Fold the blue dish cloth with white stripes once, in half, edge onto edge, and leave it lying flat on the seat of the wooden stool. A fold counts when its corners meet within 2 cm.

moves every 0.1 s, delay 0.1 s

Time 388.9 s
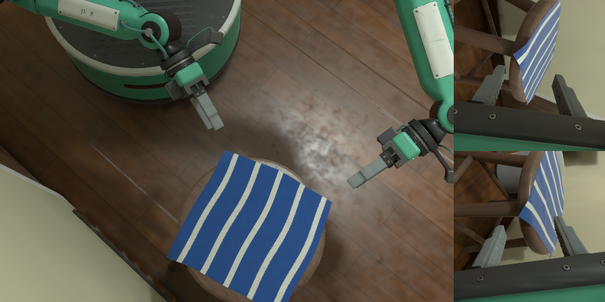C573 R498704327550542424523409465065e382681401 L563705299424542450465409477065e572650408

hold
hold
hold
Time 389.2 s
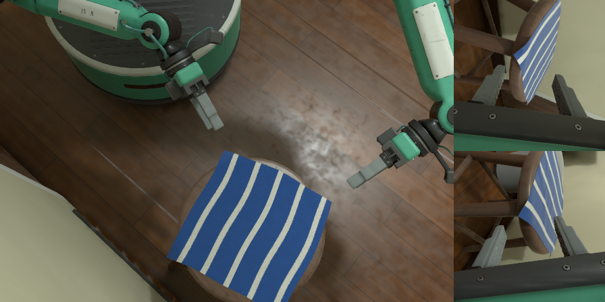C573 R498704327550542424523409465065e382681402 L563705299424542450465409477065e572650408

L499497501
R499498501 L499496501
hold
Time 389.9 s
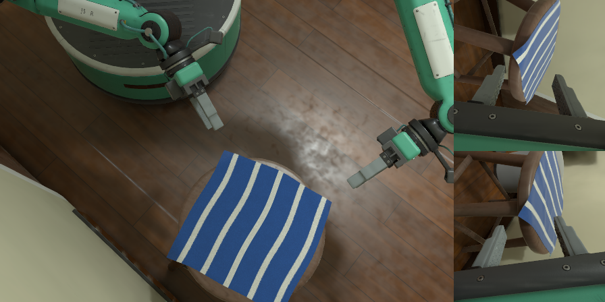C573 R498704326550542424523409465065e382681402 L562704299424542450465409477065e572650408

R508507481 L484512487
R509508481 L483511486
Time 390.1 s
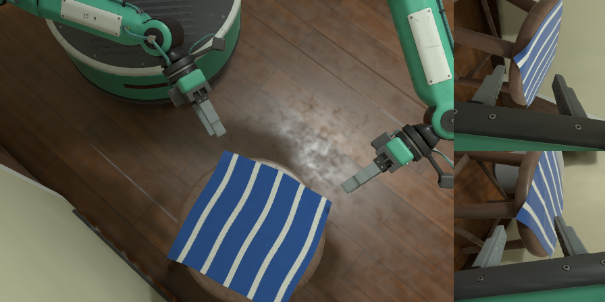C573 R499706323550542424523409465065e384681400 L560707297424542451465409477065e570651406

R509507481e515493486 L482511487
R510506482e515492485 L482510488
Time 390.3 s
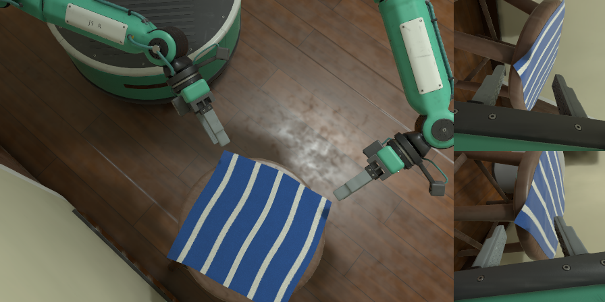C573 R502708319550542424523409465065e387680398 L556709293424542451465409477065e567652402

R507506486 L485508491
R506504491 L489505494
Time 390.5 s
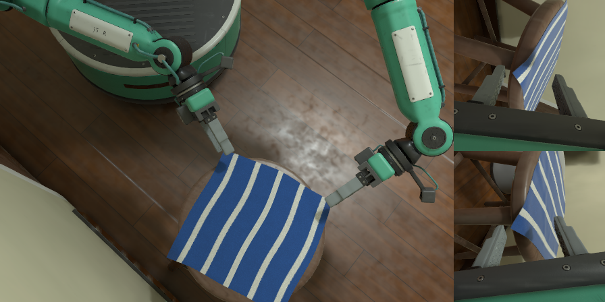C573 R504709315550542424523409465065e390678395 L552712291424542450465409477065e564652399

R502502496 L494502497
hold
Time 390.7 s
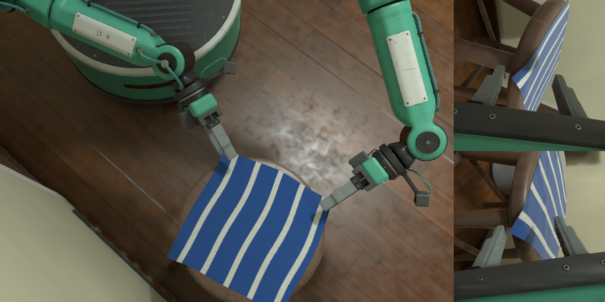C573 R505710313550542424523409465065e392677394 L551713290424542451465409477065e562652397

R499499500
R500499500500500501460 L500498501500500500460
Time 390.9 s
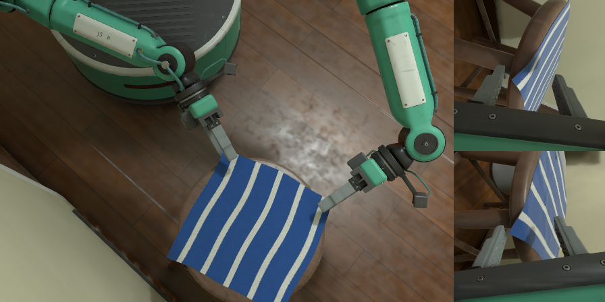C573 R505710313550542424523409465065e393677394 L550713290424542451465409477065e561652396

R500499500500500501460 L500498501500500500460
R500498501500500500460 L500498501500500500460
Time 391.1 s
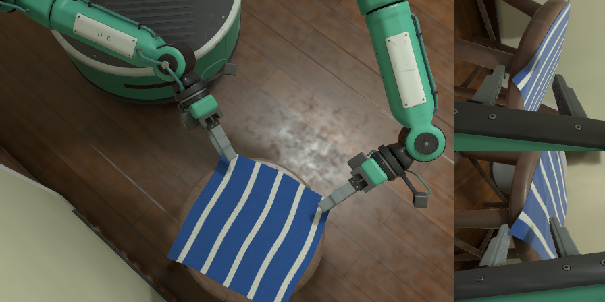C573 R505710313549543424524409465042e393677394 L551713290424542451465409477065e561652396

R499499501500500500469
L499498501500500500460
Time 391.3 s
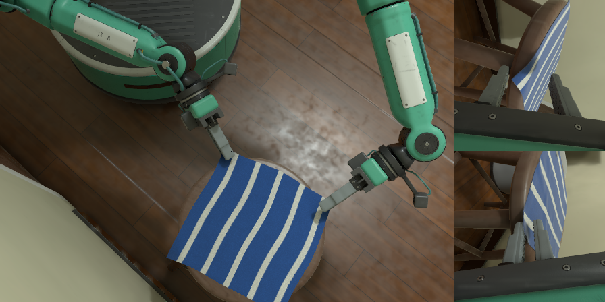C573 R505710313549543424523409465003e393677394 L551713290424542451465409477044e561652396

R499499500 L499498501500500500467
hold
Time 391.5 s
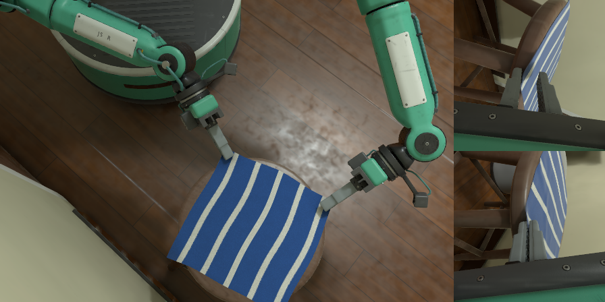C573 R505710313549543424524410464002e393677394 L551713290424542451465409477010e561652396

hold
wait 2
R501491502504501498500 L501491502503496498500
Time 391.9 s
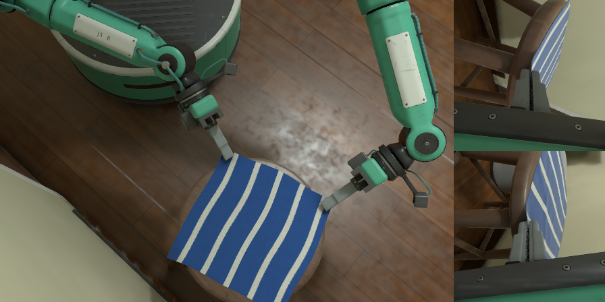C573 R505710313549543424524410464002e393677394 L551713290424542451465409477002e561652396

R501483504508503496500 L502483504506492496500e522499528
R502474506511504495500 L502474506508489495500e531493535
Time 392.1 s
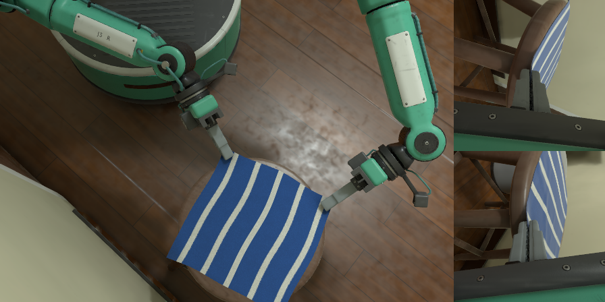C573 R505709313549544425523410463002e393677394 L551712290425544450465410475002e563653398

R502470506514505494500 L501469506510486495500
R502466504515505493500e505495491 L501466505511485495500
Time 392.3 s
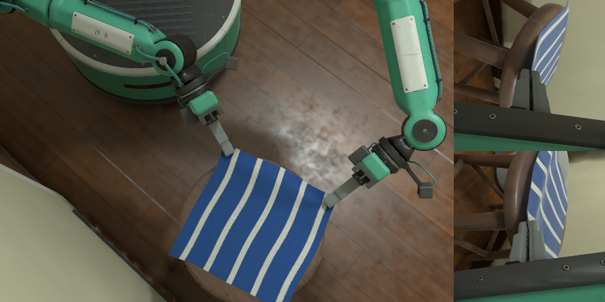C573 R505705314549548427519413455002e393677393 L551708291431549447463413467002e569651406

R501466502515505493500e506493490 L500466504511485495500
R499467499515505494500e508493490 L498466500510485495500
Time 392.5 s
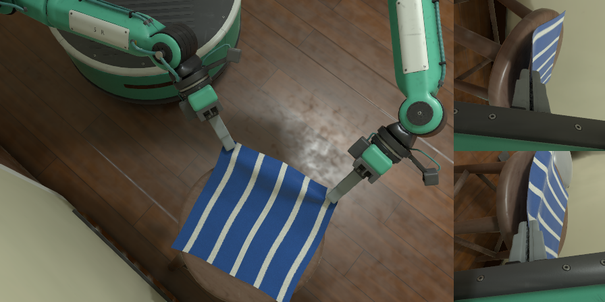C573 R506698315549553431512417445002e394676391 L552701292439556444464418456002e576647412

R497468496516505494500e509493489 L496467497511484495500
R494471490516505494500e508492487 L493471490512484495500
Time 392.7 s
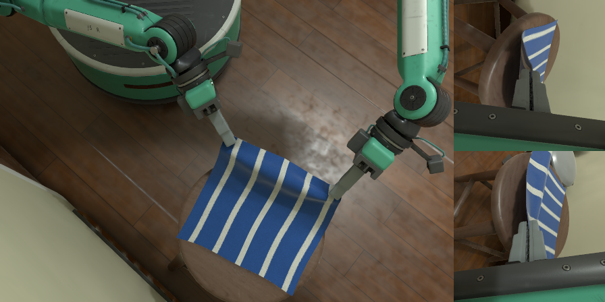C573 R506691315549558435507423436002e395675389 L552694292448563442466423446002e582641415

R491476484515505493500e507491486 L491477484512485495500
R488487477515505493500e504492486 L488489478512485494500
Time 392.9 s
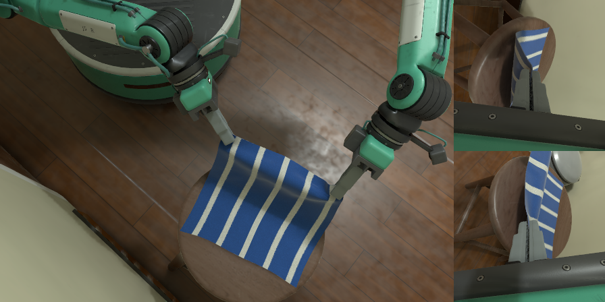C573 R505685313549564440501431427002e397673387 L551688290457569442470429437002e585635413

R486499474515506493500e503492487 L486500475511484494500
R485509474515506494500 L486510475511484494500
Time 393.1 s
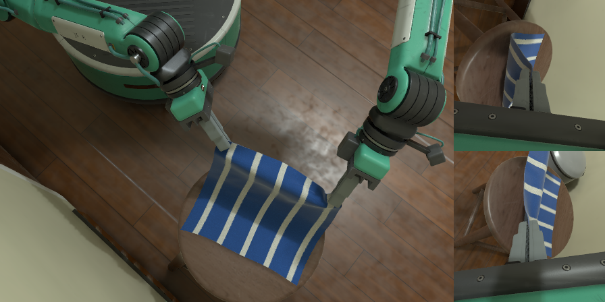C573 R503682309551567446495440420002e397672384 L548686286466576444474436428002e584633407

R486515477515505494500 L488515477511484494500
R488519479515505493500 L489519479511484494500
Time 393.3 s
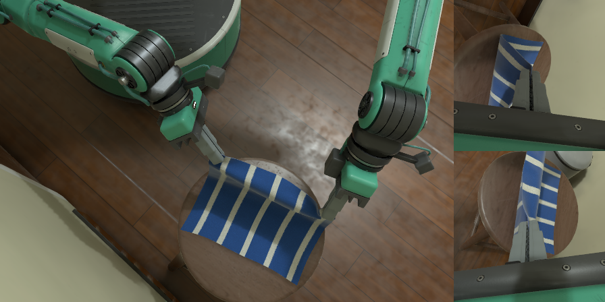C573 R500684303551571452489449414002e398670382 L546688280475581447480443421002e580633399

R489521480515505493500 L490521481511484494500
R490521482514505494500 L491522484511485495500
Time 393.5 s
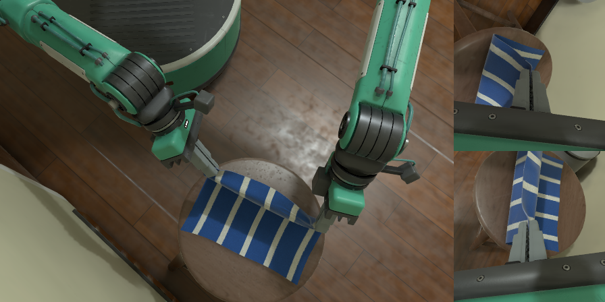C573 R497688298553573458484460410002e398669380 L543692275485586452488450414002e574635392

R491520485513505495500 L491520486510487495500
R493517489511504496500 L493516489508489495500
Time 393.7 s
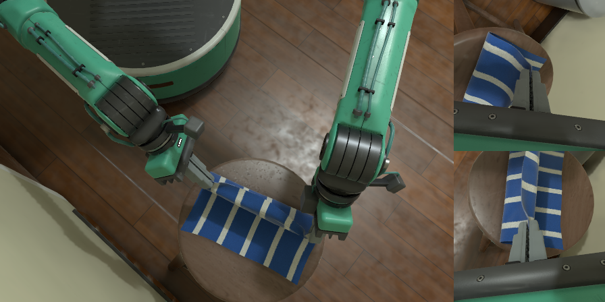C573 R495693294555575464479471407002e399668379 L542697272493590458496457410002e567636385

R494513492508503497500 L495512492506491496500
R496506496504502498500 L497506496
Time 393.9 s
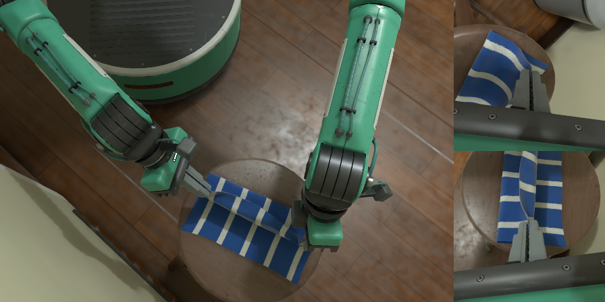C573 R494697292557576469476479405002e400667378 L540701269499593463501463407002e561636379

R498501499
hold
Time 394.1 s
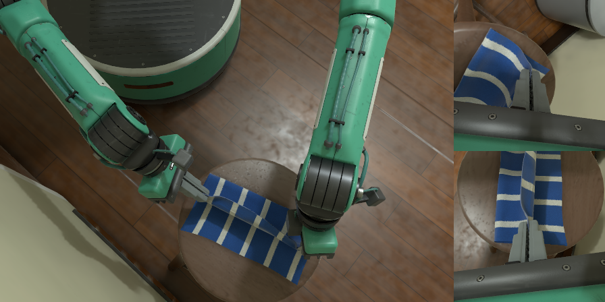C573 R493699291558576471474483405002e401666377 L539703268502594466505466406002e558636377

hold
hold
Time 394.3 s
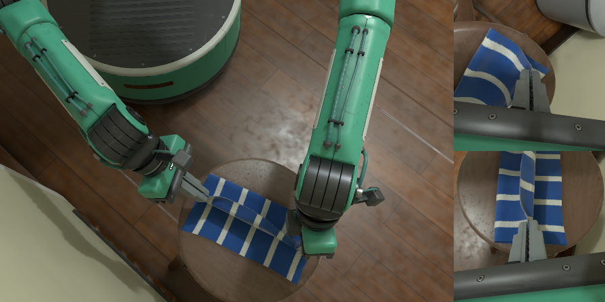C573 R493699291558576471474483405002e401666377 L539702268502594465505465406002e558636377

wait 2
R496504493 L497503495
R492510486e498493489 L495507490
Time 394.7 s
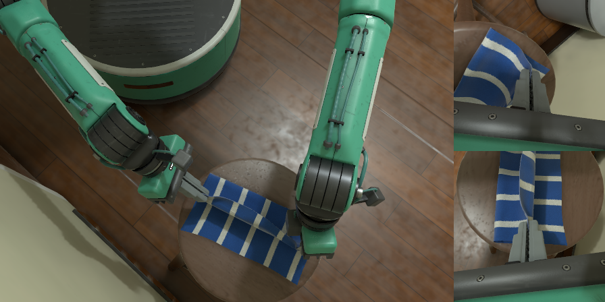C573 R493699291558576471474483405002e401666377 L539703268502594465505465406002e558636377

R490514482 L492509486
R489514482 L493508486
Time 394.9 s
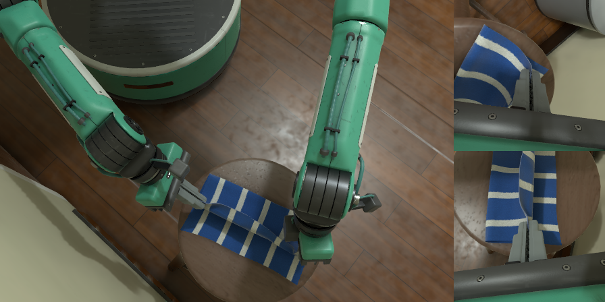C573 R492702287557576471474483405002e400665375 L538705265502594466505466406002e555636375

R492510486 L494507489
R494507490 L496505493
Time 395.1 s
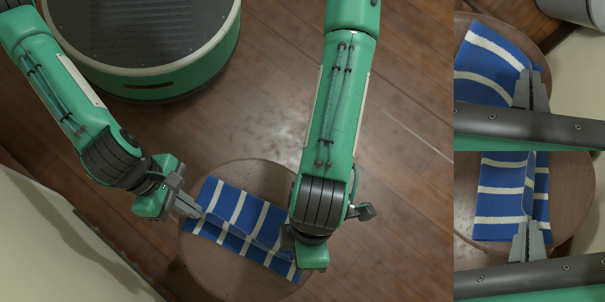C573 R490705283558576471474483405002e400664373 L537707262502594466505466406002e551636372

R496504495 L497501497
L498499499
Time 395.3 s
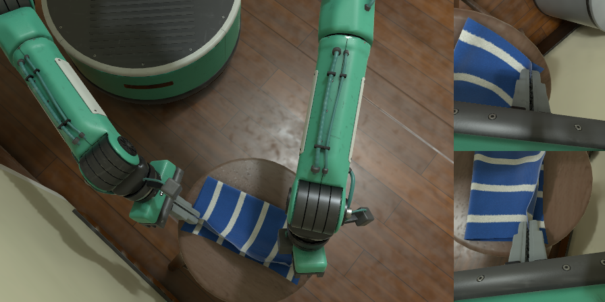C573 R489707281558576471474483405002e400662372 L536708261502594466505466406002e549636370

R499498501
hold
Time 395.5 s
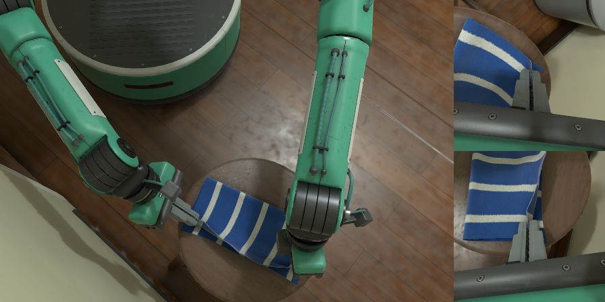C573 R489707281558576471474483405002e401662372 L536708260502594465505465406002e548636370

L500498501500499500500
hold
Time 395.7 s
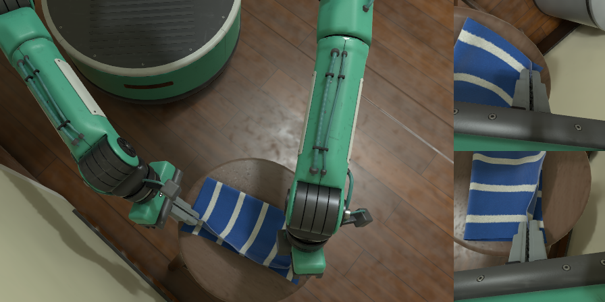C573 R489707281558576471474483405002e401662372 L536708260502594465505465406002e548636370

R499499500500500500518 L500498501500500500518
L500499501
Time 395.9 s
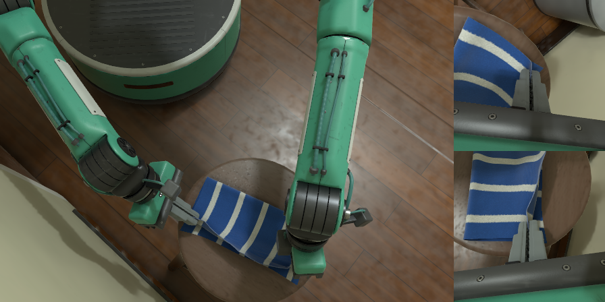C573 R489707281558576471474483405002e400662372 L536708260502594465505465406002e548636370

hold
hold
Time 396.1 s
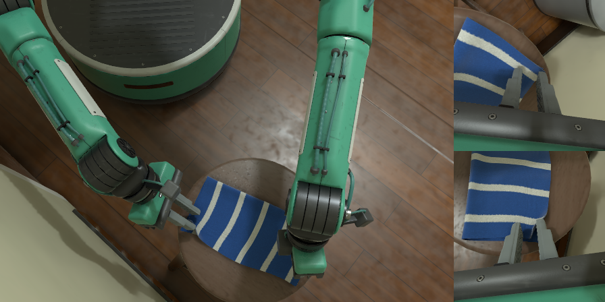C573 R489707281557576471474483405020e400662372 L536708260502594466505465406020e548636370

R499496502 L499495502
R495486505 L500485505
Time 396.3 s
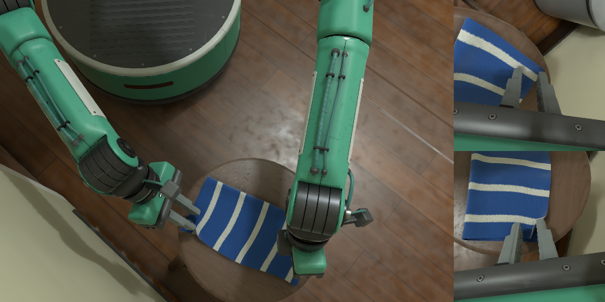C573 R489707281557576471474483405020e400662372 L536708260502594466505465406020e548636370

R490475509500500500540 L502473511500500500540
R484465517500500500540 L504463520500500500540
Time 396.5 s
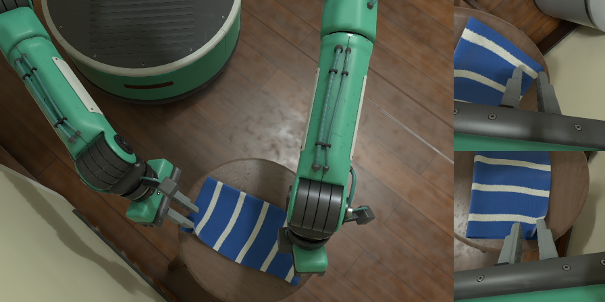C573 R487703282557576471474483405020e399663372 L536705261502594466505465406020e550636370

R478463524500500500540e475513510 L507460530500500500540e537492523
R474464530500500500540e471514513 L510463538500500500540
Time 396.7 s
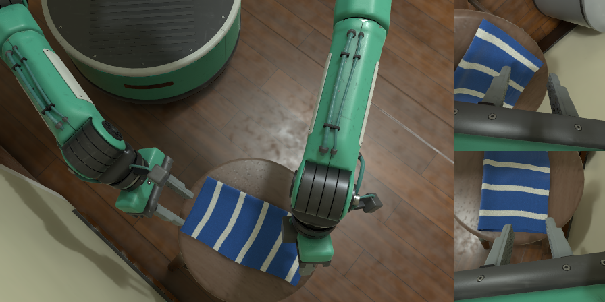C573 R484696286557576470474483405054e396665374 L537697266502594465505465406060e556635374

R473469533501499500540 L512468542500500500540
R472473536501499500528 L513473545501500500522
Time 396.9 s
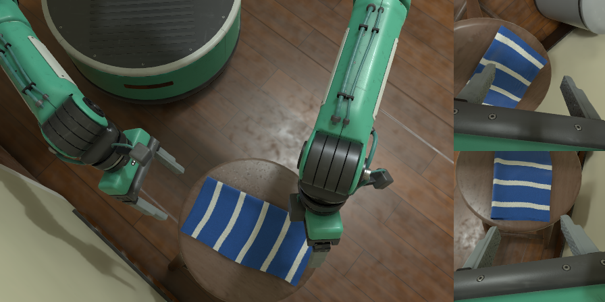C573 R478689292557576470474483405092e390668377 L540690274502594465505465406099e565633380

R472476535 L513477545
R477482530 L510483538
